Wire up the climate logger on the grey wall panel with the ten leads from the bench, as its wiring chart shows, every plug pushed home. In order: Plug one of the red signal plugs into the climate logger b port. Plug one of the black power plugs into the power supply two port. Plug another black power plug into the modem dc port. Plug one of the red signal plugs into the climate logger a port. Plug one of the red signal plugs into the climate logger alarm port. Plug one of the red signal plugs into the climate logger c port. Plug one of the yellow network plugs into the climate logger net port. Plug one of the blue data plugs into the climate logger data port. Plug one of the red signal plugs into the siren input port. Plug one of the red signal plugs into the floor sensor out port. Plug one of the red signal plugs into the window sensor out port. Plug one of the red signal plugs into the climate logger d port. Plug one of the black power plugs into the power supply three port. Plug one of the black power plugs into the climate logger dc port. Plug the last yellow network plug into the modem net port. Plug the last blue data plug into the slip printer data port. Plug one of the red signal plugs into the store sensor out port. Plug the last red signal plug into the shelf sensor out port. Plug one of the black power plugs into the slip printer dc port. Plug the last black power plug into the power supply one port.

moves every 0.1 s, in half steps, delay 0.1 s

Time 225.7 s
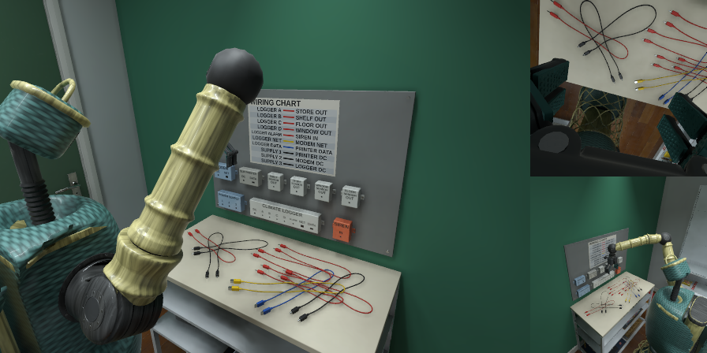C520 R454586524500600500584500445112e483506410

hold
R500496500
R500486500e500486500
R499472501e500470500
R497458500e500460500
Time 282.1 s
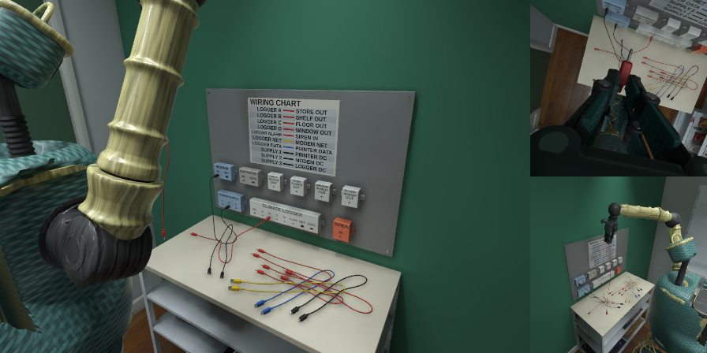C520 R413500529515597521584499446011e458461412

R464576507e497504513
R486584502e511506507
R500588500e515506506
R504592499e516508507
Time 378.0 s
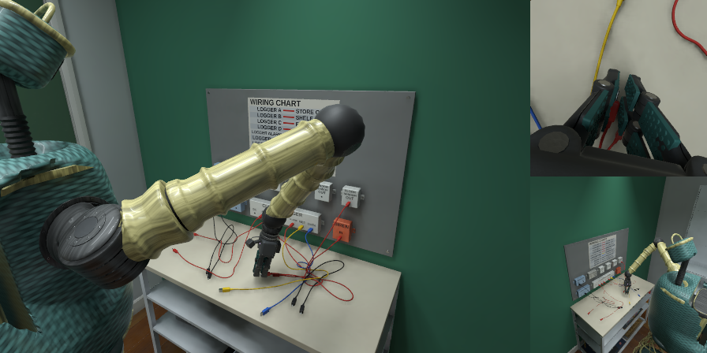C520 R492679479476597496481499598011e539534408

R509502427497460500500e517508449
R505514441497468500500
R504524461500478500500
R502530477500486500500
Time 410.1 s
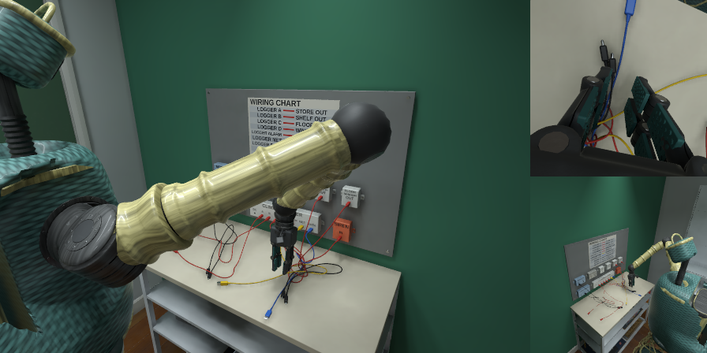C520 R512666469495599489408500538028e543532387

R506548482500458500500e507526512
R498562491500478500500e509532524
R496554498e506526526
R497536500e502518522
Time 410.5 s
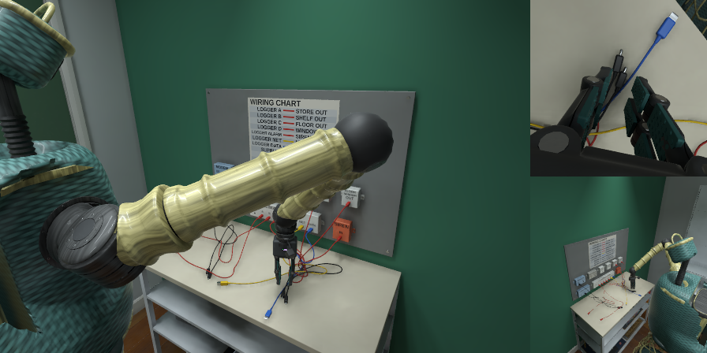C520 R513678465498599488401499512028e544538391

R496518498e502510512
R497504500e501504502
hold
hold
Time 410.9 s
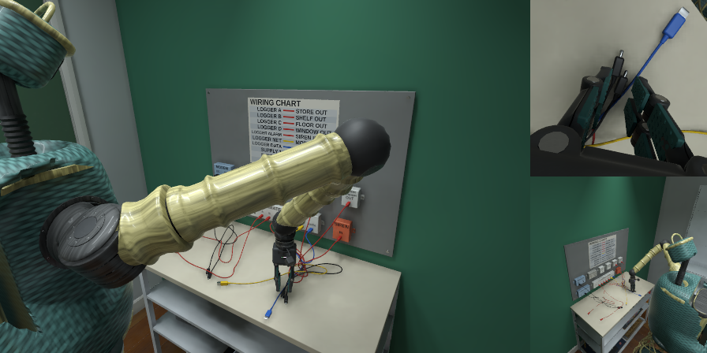C520 R513681465498599488401499512028e545539392

R499500493497498500495
R500500482494498499492
R499500464490500501500
R500502453487500500500
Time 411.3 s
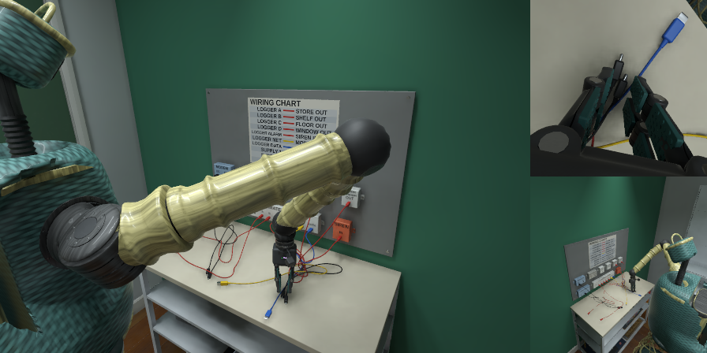C520 R513681462498599485401500512020e545539391

R501508452487498500500e502506490
R501514460488498502500
R499522477
R499526490496500501500
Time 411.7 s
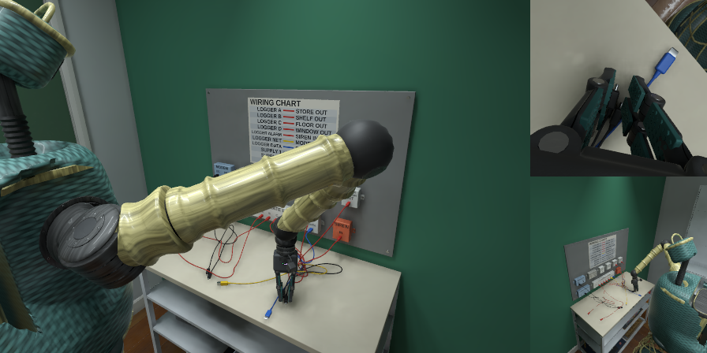C520 R513684453497597477401500511020e545540390

R497522497
R498514501
hold
R500500500
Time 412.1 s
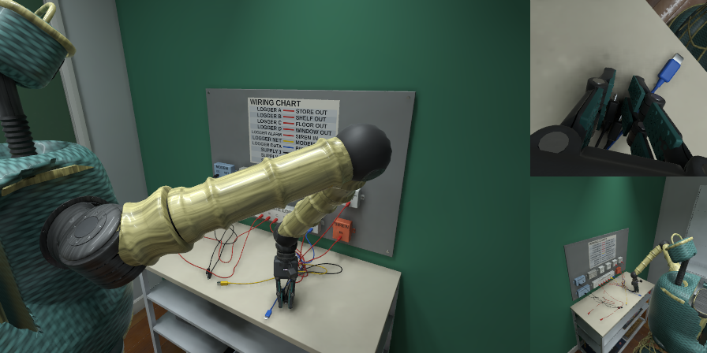C520 R513688452497597476401500511020e545542392

hold
hold
R498500501500500500480
hold
hold
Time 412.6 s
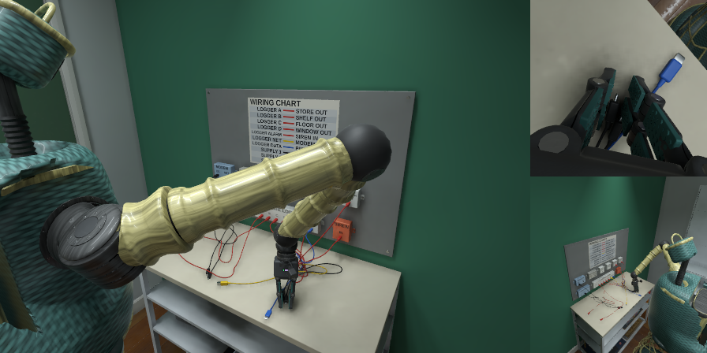C520 R513688452497597476401499511013e545542393

hold
hold
hold
R503492497
R507484496500496500500
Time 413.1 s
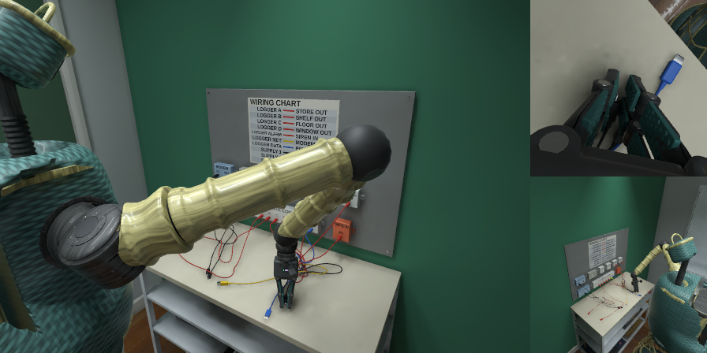C520 R513688452497597476401499511012e545542392

R516472494500490500500e501490470
R526466491500486500500
R542472485500478500500
R556482482499470498500
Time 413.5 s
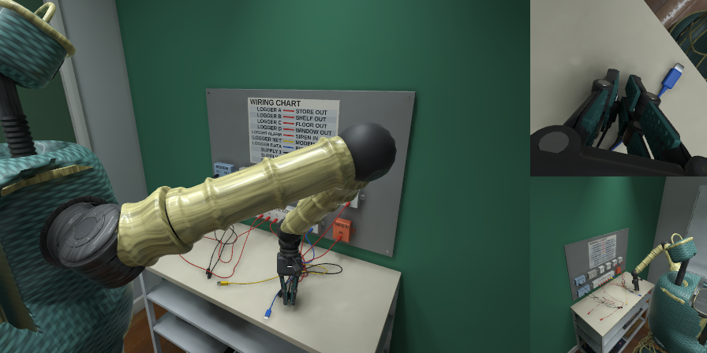C520 R518682451499597476400499502012e546539384

R551492483499472498500e501498467
R539498488499478498500e515538443
R528500493500486497500e522564432
R516502494502494499500e513542456
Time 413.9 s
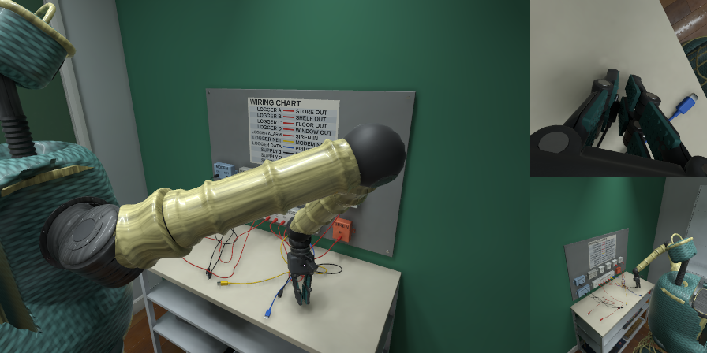C520 R528680448504597476401499483012e548546373

R503500497500498500500e504512483
R497498503e502502496
Re500498503
hold
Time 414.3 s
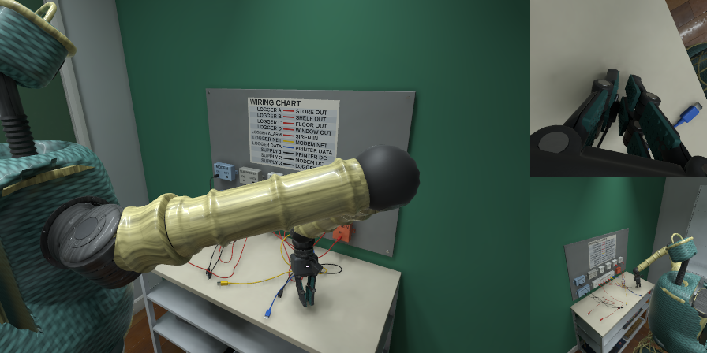C520 R529681447504597476402500482012e549547371

hold
hold
hold
R497498500500500500516
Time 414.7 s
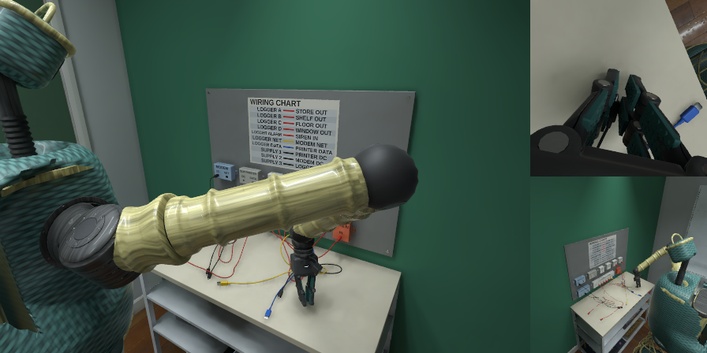C520 R529681447504597476402500482012e549547371

hold
hold
hold
hold
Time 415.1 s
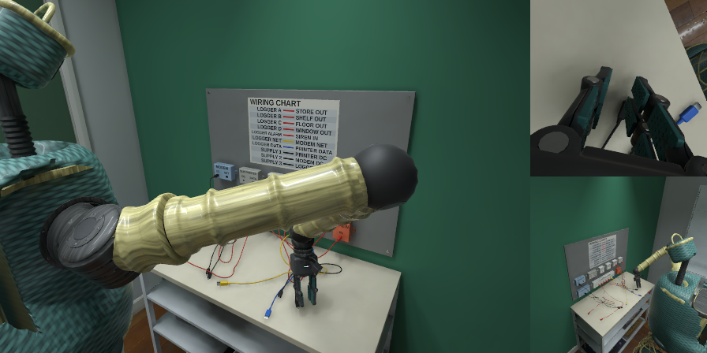C520 R529681447504597476402499482028e549547371

R498498501
hold
hold
R488500507500508500500
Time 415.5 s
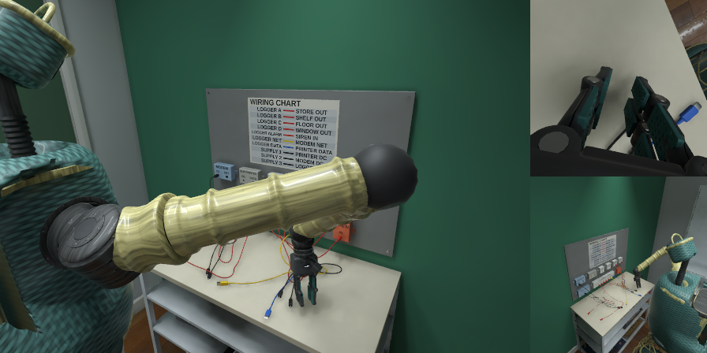C520 R529681447504597476402499482028e549547371

R474500516500520500496
R453500528500534500500
R437500540500546500495e498500551
R429500546500552500500e500506550
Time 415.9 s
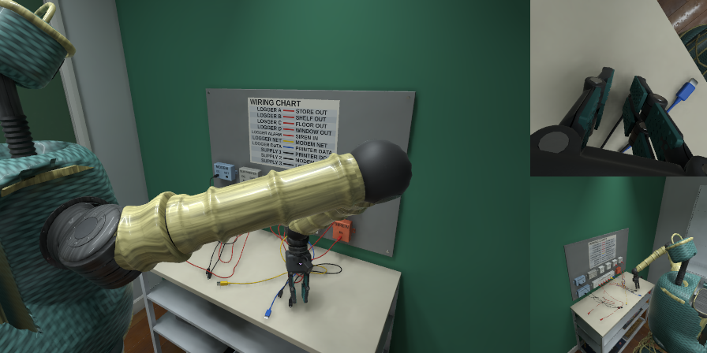C520 R520681453498597476400500506022e548547379

R432500544500552500500
R448500531500540500500
R465500521503526500500
R482498510501514502500
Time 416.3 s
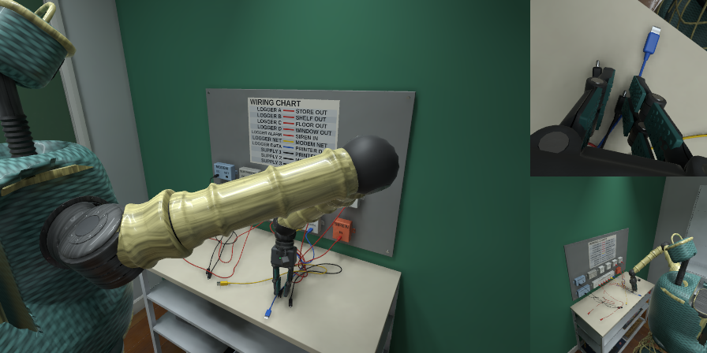C520 R509681460492597477406501535022e547547388

hold
R498500501500500500500
hold
R498500501500500500497
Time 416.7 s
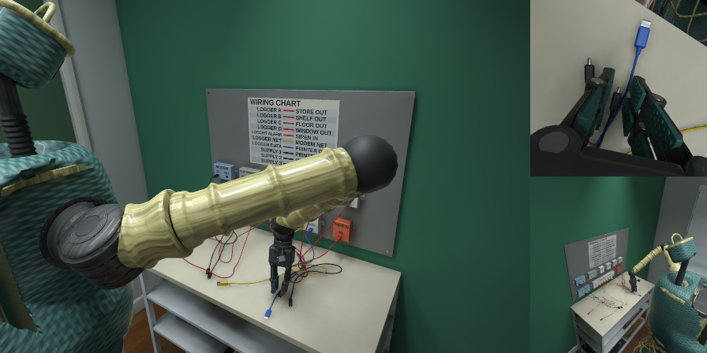C520 R508681461491597477407500537022e547547389

R499506498500500500497
R500516497
R499522498
R499522498
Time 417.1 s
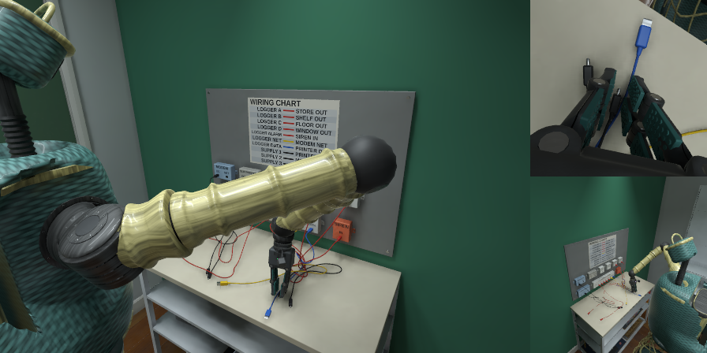C520 R508684460491597477407500537019e547548390

R500518500e502514506
R498512501e503512500
R498506501
hold
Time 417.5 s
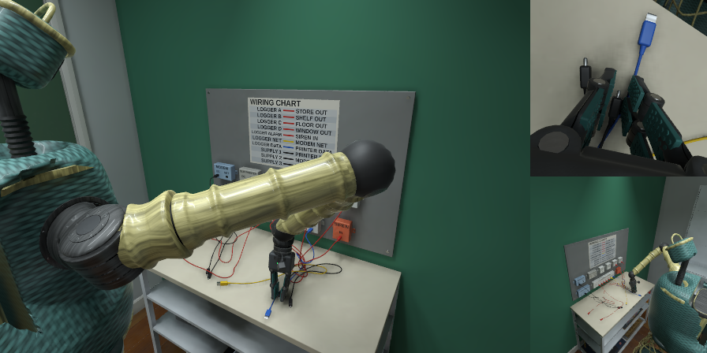C520 R508687460491597477407500537019e548550391

hold
hold
R500500500500500500481
hold
hold
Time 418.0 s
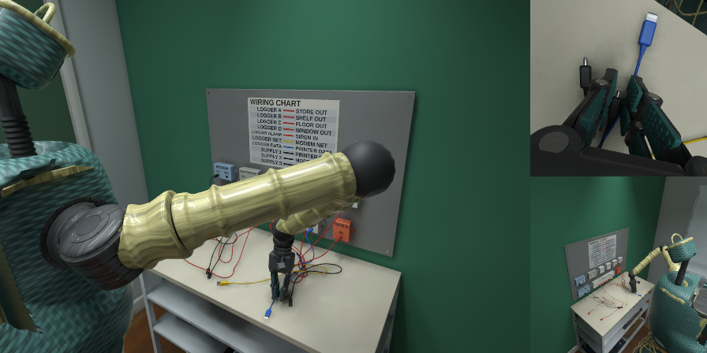C520 R508687460491597477407500537012e548550391

hold
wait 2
R496490501500502500500
R493482504500506500500
R485474507500516500500
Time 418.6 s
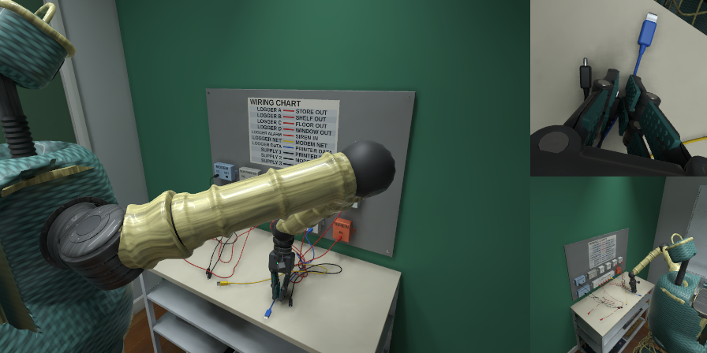C520 R508686460491597478407500538012e548549391

R475470513500528500500
R460478523500546500500e498492504
R448492531500562500500e498500517
R448506531500562500500e500506521
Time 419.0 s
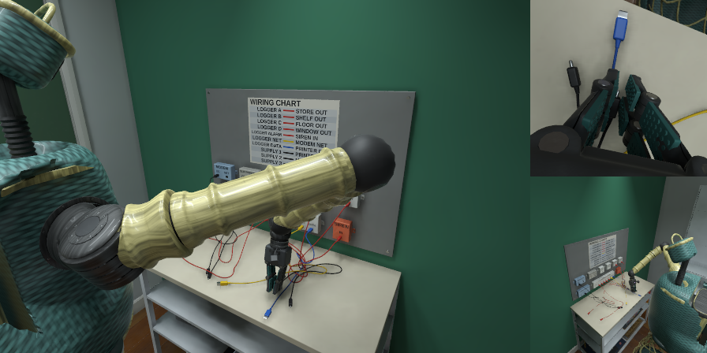C520 R501681464486597481421501562012e547547392

R455514527501554502500e498506523
R467522517501538502500e500510518
R482524510501524502500e500512516
R490520506501512502500e499510514
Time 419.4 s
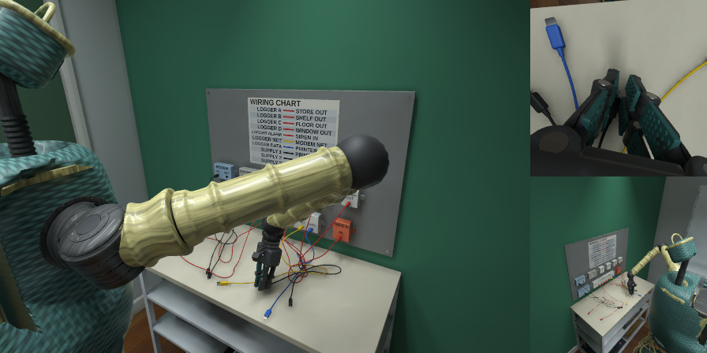C520 R493684469480597487447501585012e546549397

R494514502500506500500e501508507
hold
hold
hold
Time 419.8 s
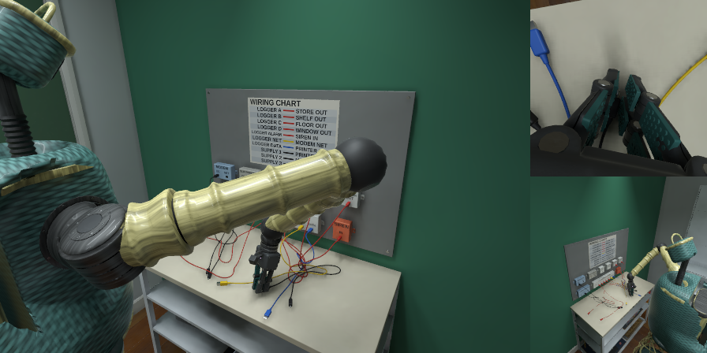C520 R492687470479597488451500587012e547550398

R498500501500500500516
hold
hold
hold
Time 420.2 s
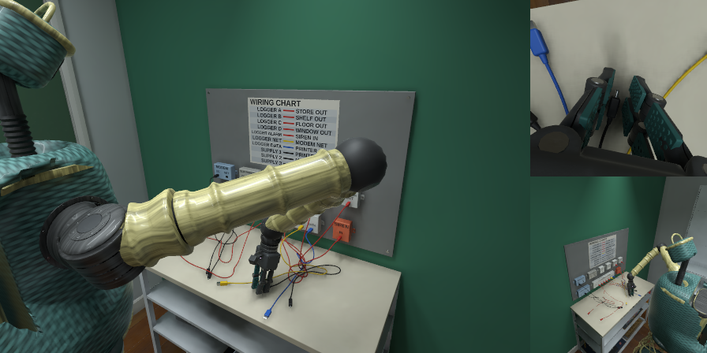C520 R492687470479597488451500587028e547550399

hold
hold
hold
R500494500502500499496
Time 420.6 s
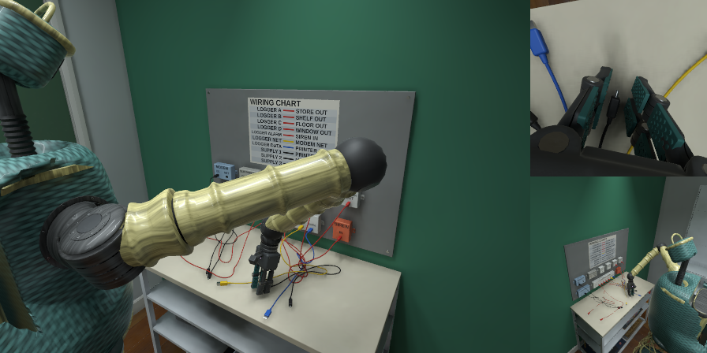C520 R492687470479597488451500587028e547550399

R504490502502500499494
R512492505502500496500
R520498512502498493500
R527504517505498491500
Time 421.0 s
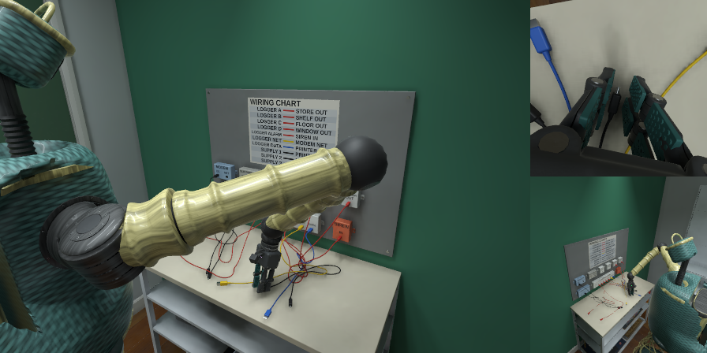C520 R494686470481598489451500587022e546548398

R531510518507498489500
R528512515505498491500
R524512514504498492500
R516512510503498495500
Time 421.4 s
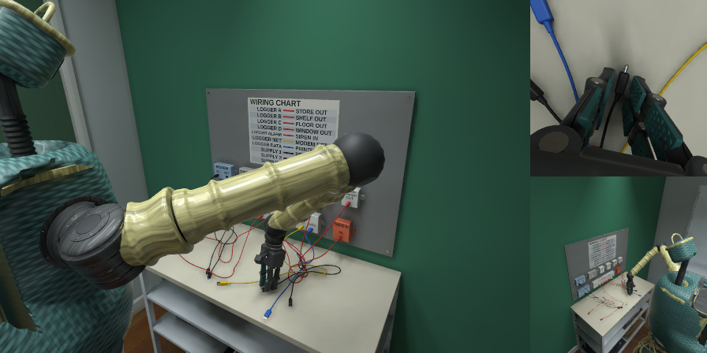C520 R500688474488599493449500586022e545548401

R507510505e501508502
R500506500e503508497
hold
R500506500500500500500
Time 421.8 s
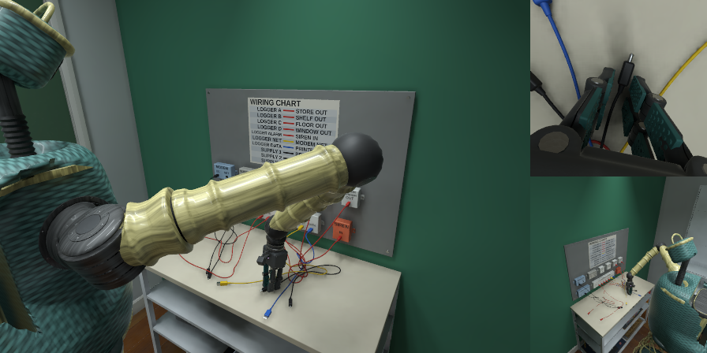C520 R502689475490599494449500586022e546548401

hold
R500506500500500500490
R500504500500500500490
R500504500498500501490
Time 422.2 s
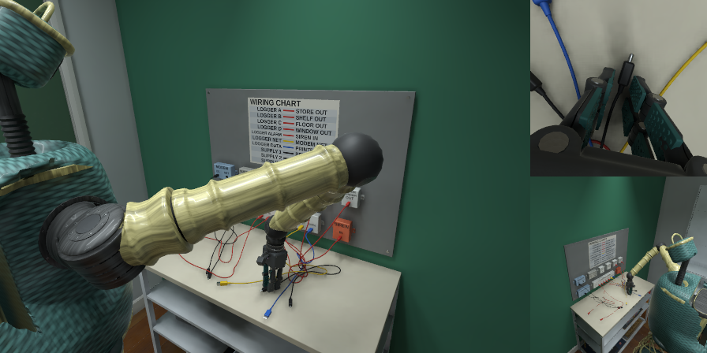C520 R502689475491599494449500586013e545548401

R499502498498500501493
R499502498500500500494
R499502498500500500494
hold
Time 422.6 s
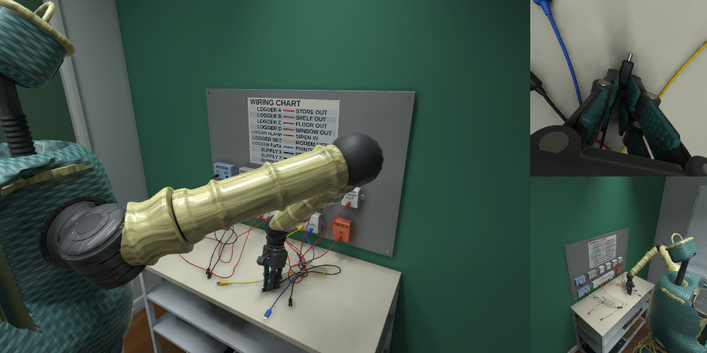C520 R502689475490599494449500586012e545548401

hold
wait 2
R499492498
R499478498
R500452500
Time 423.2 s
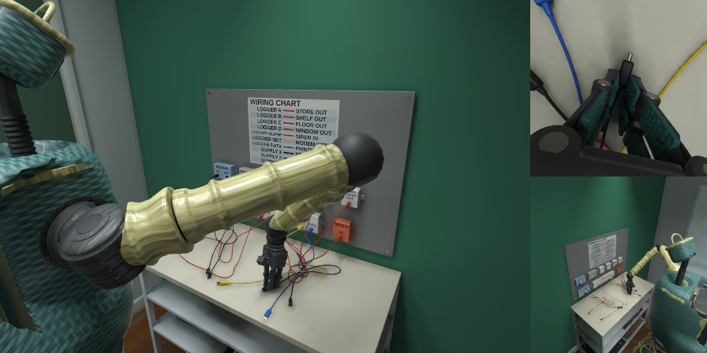C520 R502687475490599494449500586012e545547400

R498428504500502500500e497466466
R487420516500514500500e492464478
R477428532500528500500e487462500
R462450558498548501500e481468539
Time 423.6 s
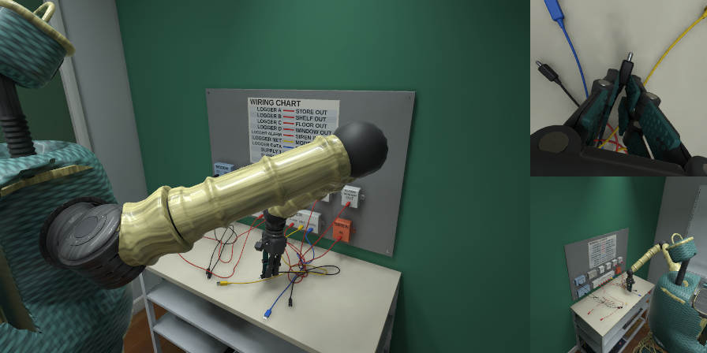C520 R499671478490599496458500591012e544539396

R450472578498566501500e475474570
R444486586500574500500e467476588
R441488588500576500500e461474590
R442488587500578500500e455472592
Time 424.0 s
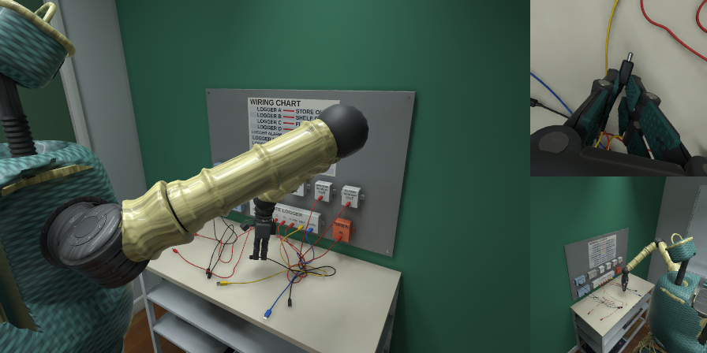C520 R488667496489599500511501599012e537533414

R442488590503578500500e448468593
R444488591503578500500e439466593
R442490590502578499500e430466595
R442488590502578499500e422464594
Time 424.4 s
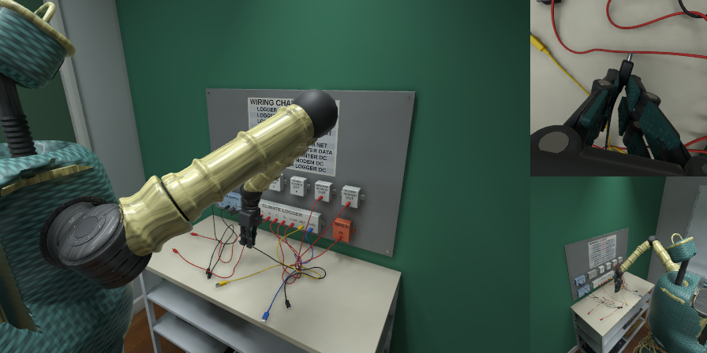C520 R476665516491599507564500577012e523526434

R441488588500578500500
R442488587501578502500
R444490589503578500500
R444488589502578499500e397478583
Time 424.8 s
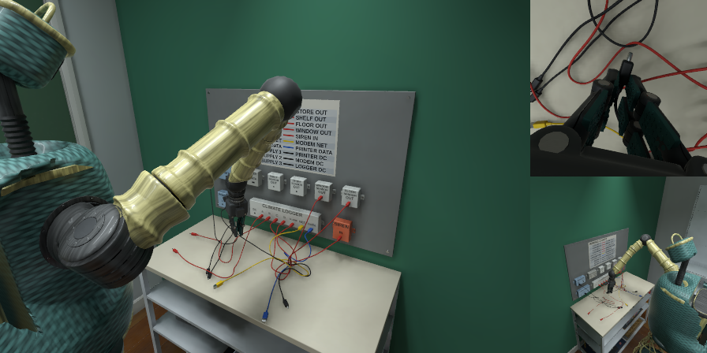C520 R463662535497599511596500528012e503518454

R442488590500578500500e395484577
R442490587500578500500e393490574
R445490587502576499500e395496567
R457494586502566499500e412508557
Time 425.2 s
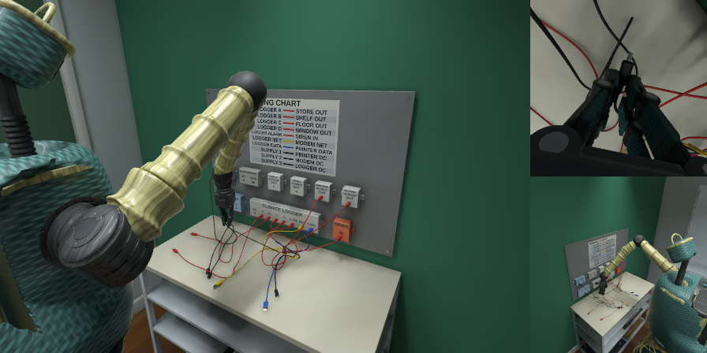C520 R451660555503599510595500470012e480517470

R474500579501552502500e436522548
R499508571501532502500e469534534
R519512560503514500500e495542525
R523512543
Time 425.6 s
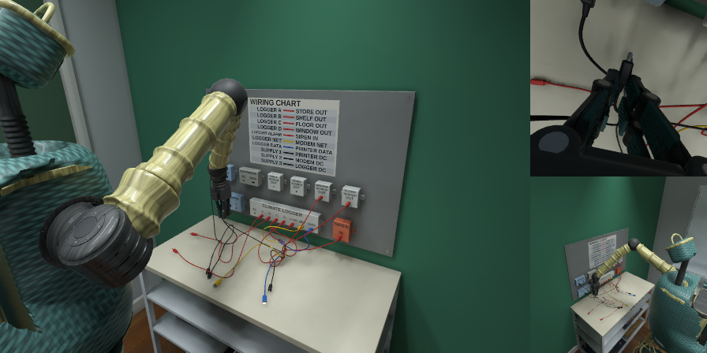C520 R450661570506599509584500446012e472524479

R516508526
R507504512
hold
hold
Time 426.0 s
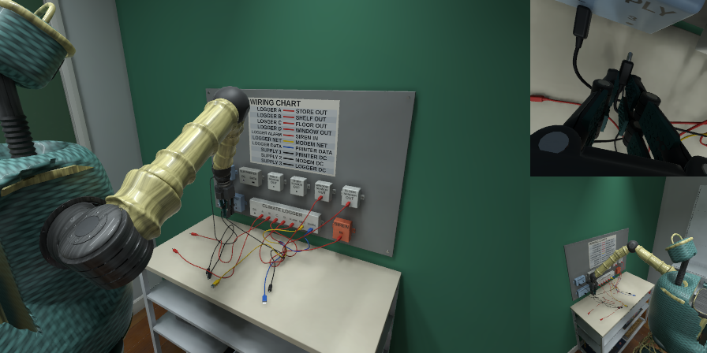C520 R452663574506599510584500446012e473527480

hold
hold
hold
R498498510
R498496520500502500500
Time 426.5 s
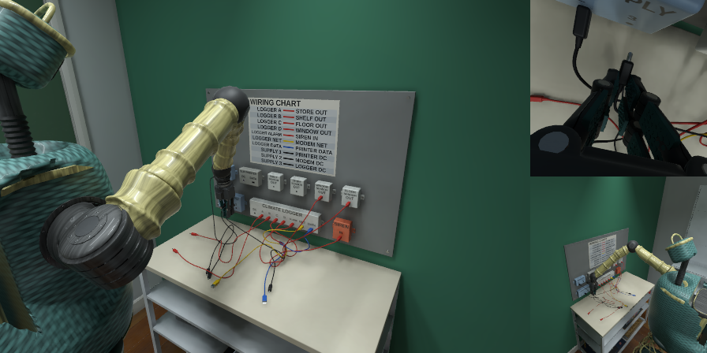C520 R452662575506599510584501446012e472527480

R501498526
R503498526
R506498523500500500500
R510498518
